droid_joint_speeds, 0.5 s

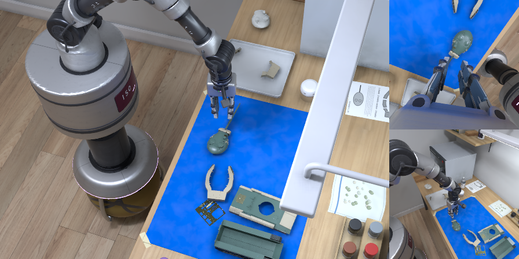R joints 1 41 103 -1 36 76, 509 -8 128, 0 -1 -100, -97 -24 0, 30. Torso joints 102. Camera 913 -1026 1657, -25 50 -83, 94 34 -8

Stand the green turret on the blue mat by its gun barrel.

[-0.12, 0.27, -0.11, 0.01, -0.15, 0.71, 0.75, 0.000]
